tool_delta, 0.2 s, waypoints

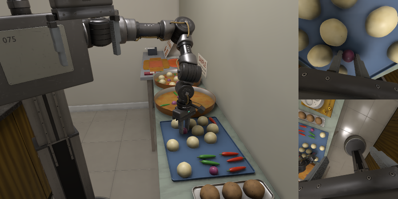R -130 91 436, 0 100 0, -81 0 -59, 110. L 133 558 814, 1 100 0, -77 0 -64, 32. Base. Camera 578, -3 43 90, 100 6 0

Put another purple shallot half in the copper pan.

R500500500 L500500499500500500497 B500500500
